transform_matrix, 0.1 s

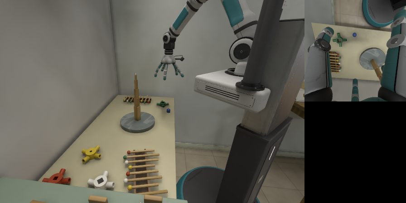R 538 52 311, 0 0 -100, 0 100 0, 158, tips 0 -90 147, 113 -37 129, 53 73 147, -53 73 147, -113 -36 129. Base. Camera -270 758 576, 75 -52 -41, -57 -82 0
matrix: -1.000 0.000 0.000 0.538 0.000 1.000 -0.002 0.052 0.000 -0.002 -1.000 0.311; gripper: 0.158; thumb: 0.000 -0.090 0.147; index: 0.113 -0.037 0.129; middle: 0.053 0.073 0.147; ring: -0.053 0.073 0.147; little: -0.113 -0.036 0.129
base: 0.000 0.000 0.000

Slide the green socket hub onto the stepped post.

matrix: -1.000 0.000 -0.001 0.540 0.000 1.000 -0.001 0.053 0.001 -0.001 -1.000 0.310; little: -0.112 -0.037 0.129
base: 0.041 0.002 0.000
